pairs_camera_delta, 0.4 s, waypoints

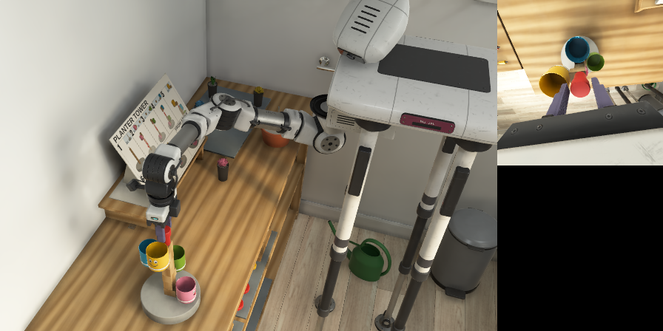R -226 175 1426, -4 75 66, 19 -64 74, 43. Base. Camera 2164, 4 -75 -66

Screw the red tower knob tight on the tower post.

position x=+0 y=+0 z=+0 rotation rx=+1.9 ry=-38.5 rz=-33.7 | base forward=+0 left=+0 turn_left=+0.0
